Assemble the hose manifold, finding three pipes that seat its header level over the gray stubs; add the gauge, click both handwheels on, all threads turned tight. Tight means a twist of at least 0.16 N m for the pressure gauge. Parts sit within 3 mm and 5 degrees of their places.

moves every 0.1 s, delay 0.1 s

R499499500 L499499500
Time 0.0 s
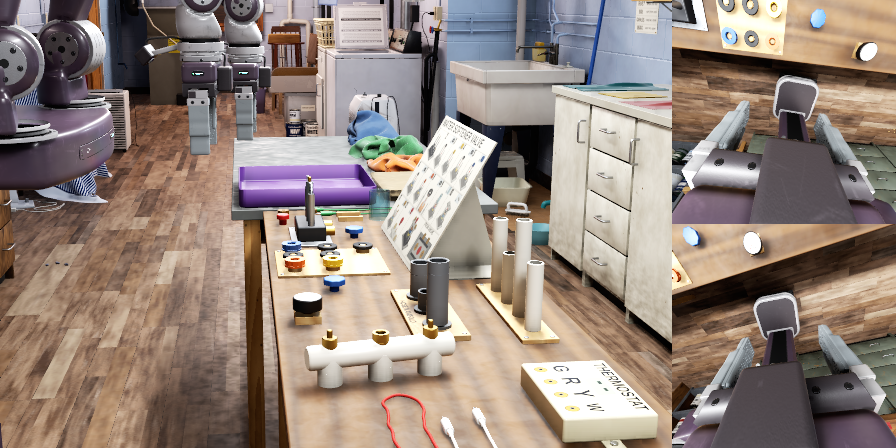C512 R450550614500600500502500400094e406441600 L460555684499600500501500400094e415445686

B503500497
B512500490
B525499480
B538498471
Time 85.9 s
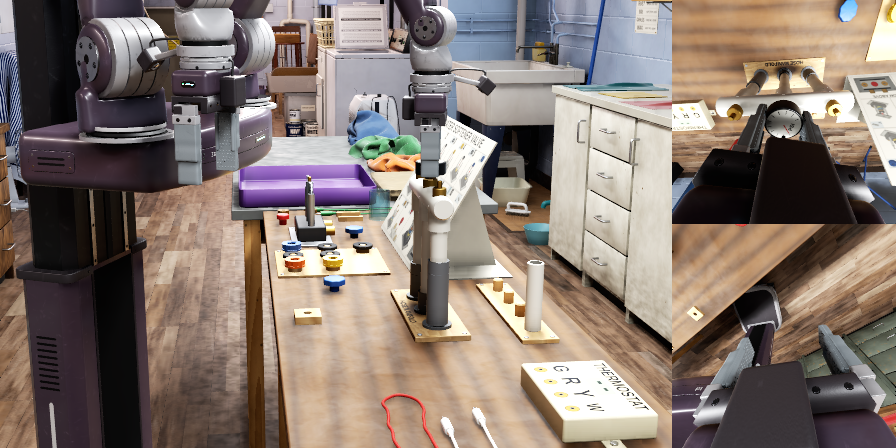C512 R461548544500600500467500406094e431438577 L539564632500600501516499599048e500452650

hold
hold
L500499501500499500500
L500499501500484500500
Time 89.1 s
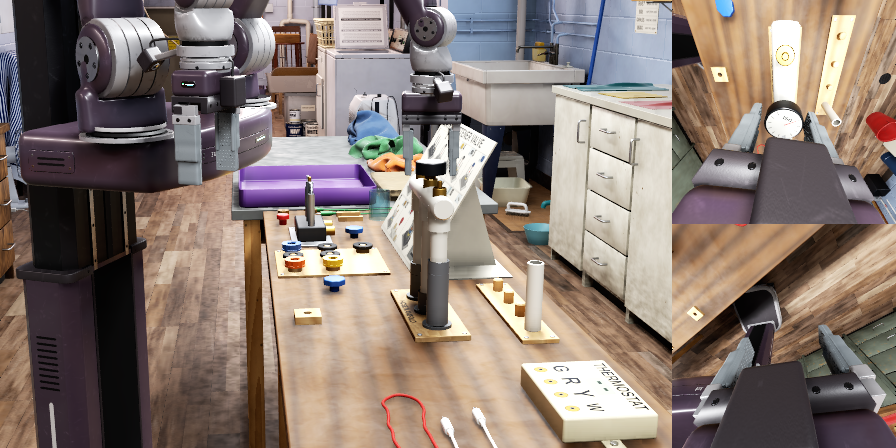C512 R461548544500600500467500406094e431438577 L539564632500600500600500491061e500452650

L500499501500500499460
L499499500500500500490
L499499500500501500490
L500499500500516500490
L500499501500536500500
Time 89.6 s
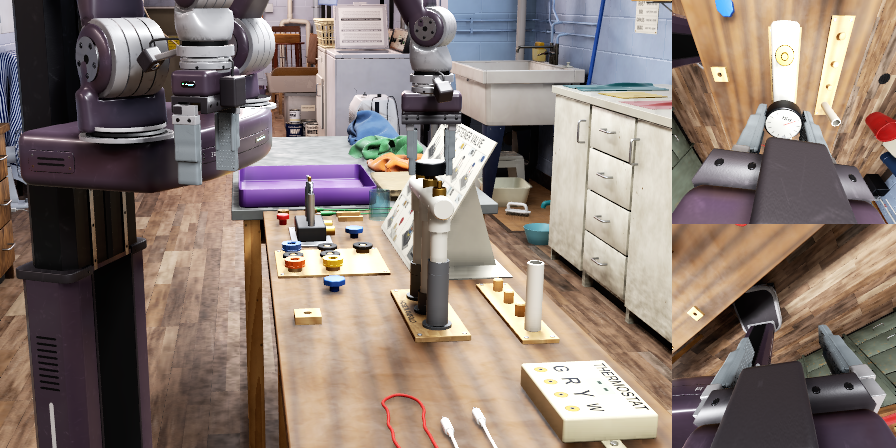C512 R461548544500600500467500406094e431438577 L539564632500600500599500489048e500452650

L499499501500549500500
L499499500500553500500
L499499500500553500500
L499499500500553500500
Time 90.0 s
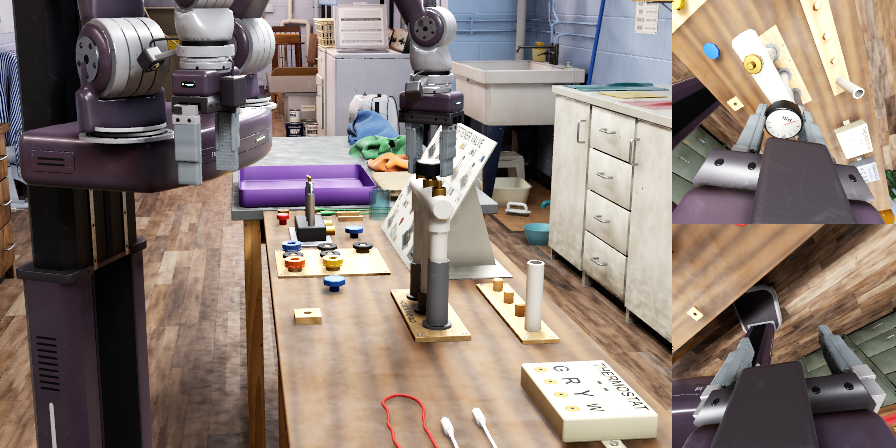C512 R461548544500600500467500406094e431438577 L539564632500600500576500434048e500452650

L499499500500553500500
L499499500500553500500
L499499500500553500500
L499499500500553500500
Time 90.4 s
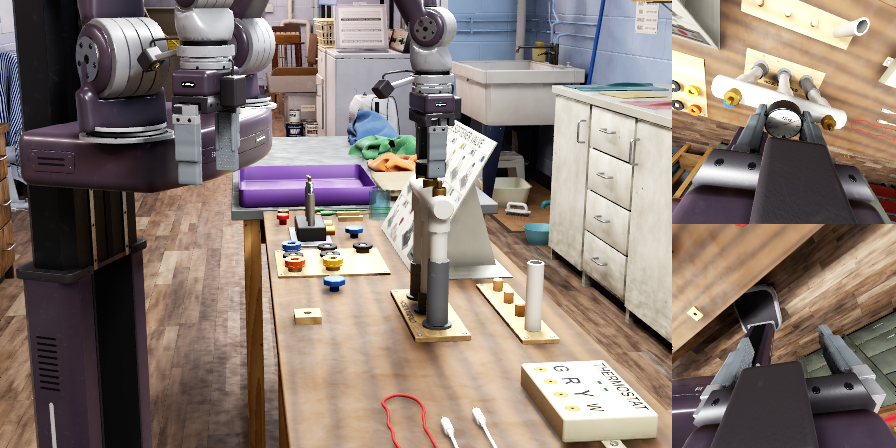C512 R461548544500600500467500406094e431438577 L539564632500600500500500400048e500452650

L499499500500553500500
L499499500500553500500
L499499500500553500500
L499499500500554500500
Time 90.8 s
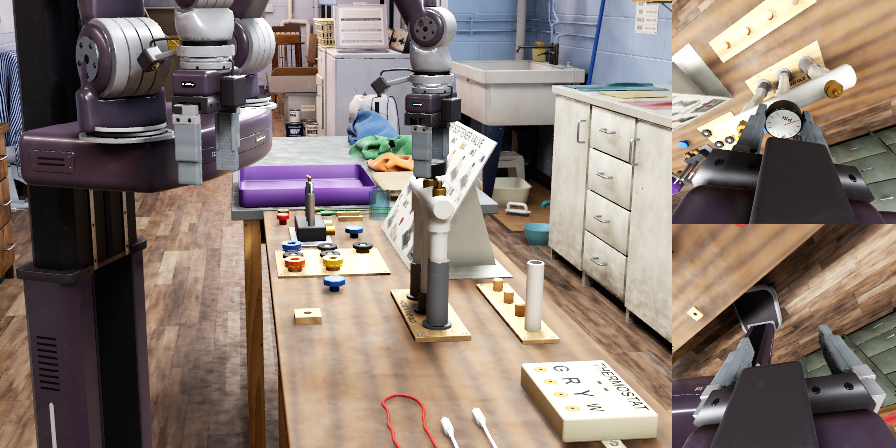C512 R461548544500600500467500406094e431438577 L539564632500600500438500422048e500452650

L499499500500553500500
L499499500500553500500
L499499500500553500500
L499499500500553500500
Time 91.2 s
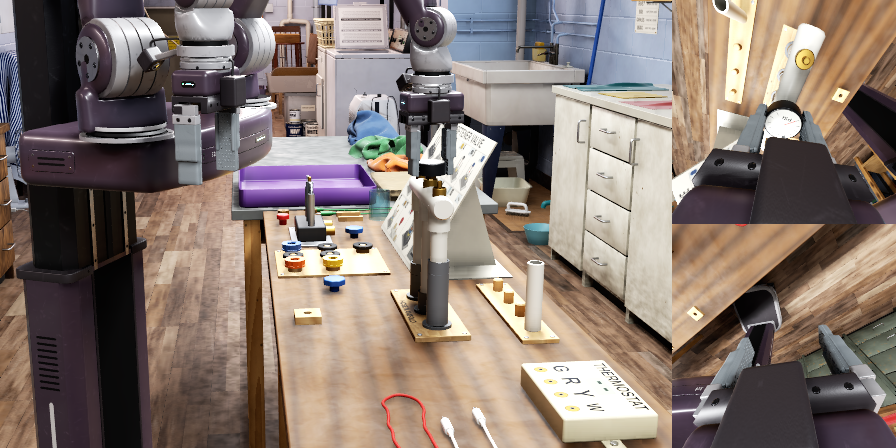C512 R461548544500600500467500406094e431438577 L539564632500600500401500487048e500452650

L499499500500548499500
L499499500500541499500
L499499500500532500500
L499499500500524500500
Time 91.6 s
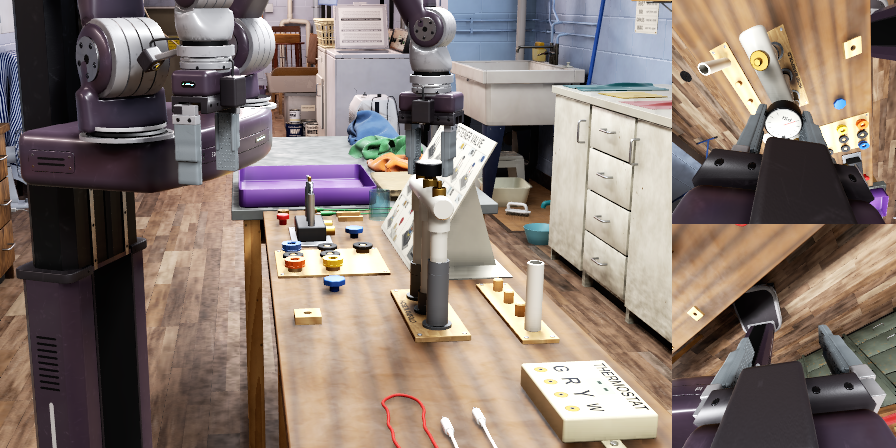C512 R461548544500600500467500406094e431438577 L539564632501600500418500558048e500452650

L499499500500514500500
L499499500500506500500
L499499500500502500500
hold
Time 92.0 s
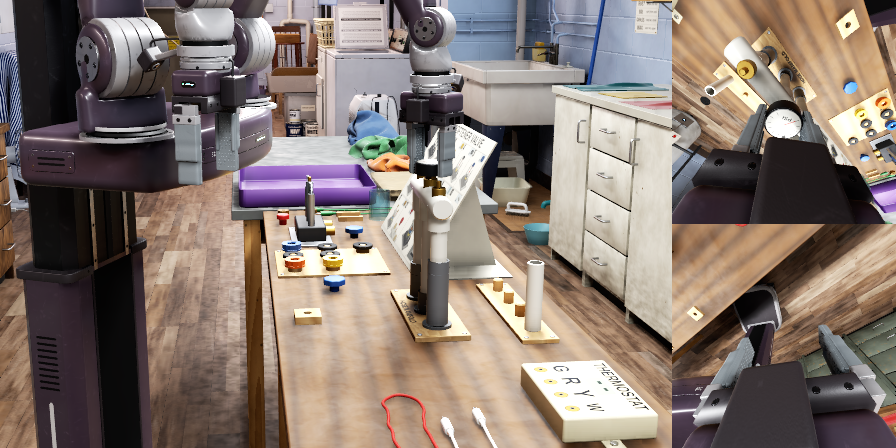C512 R461548544500600500467500406094e431438577 L539564632501600500429500570048e500452650

hold
L499500500500499500500
L499500500500497500500
L499500500500497500500
L499499500500498500500
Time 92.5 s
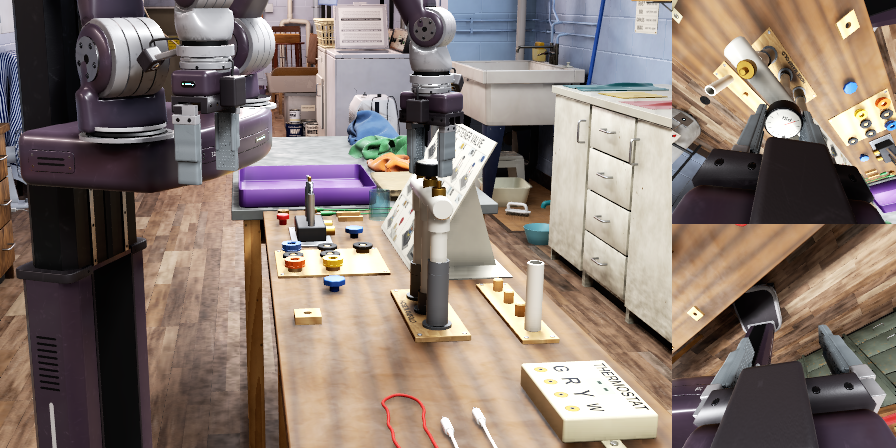C512 R461548544500600500467500406094e431438577 L539564632501600500428500569048e500452650

hold
hold
L500499501500499500520
hold
hold
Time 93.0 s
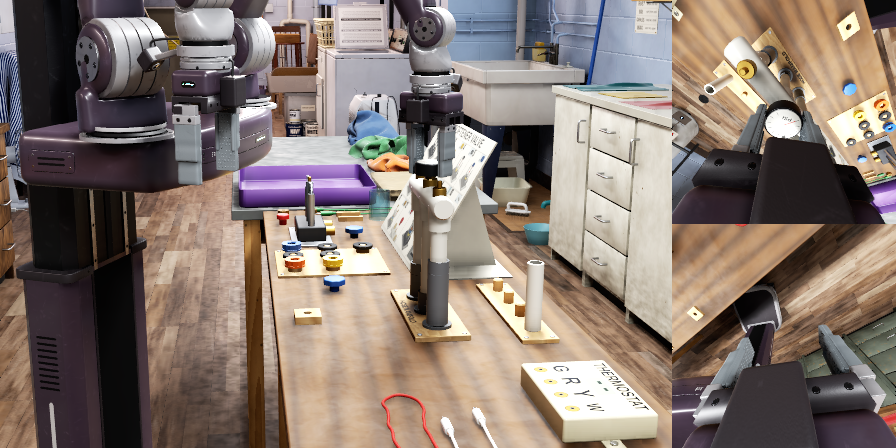C512 R461548544500600500467500406094e431438577 L539564632501600500427500568048e500452650

L499499500
hold
hold
hold
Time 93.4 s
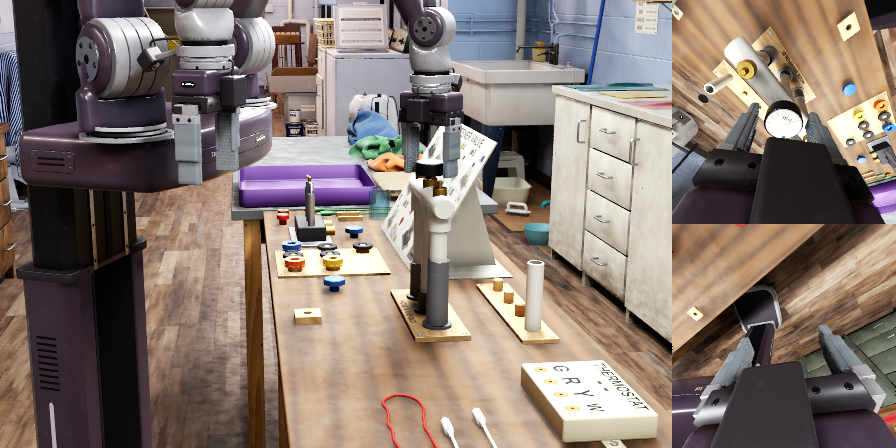C512 R461548544500600500467500406094e431438577 L539564632501600500427500568068e500452650

hold
Re495506505 L499489501e490500504
L499476501e483494507
L498461502e477486510
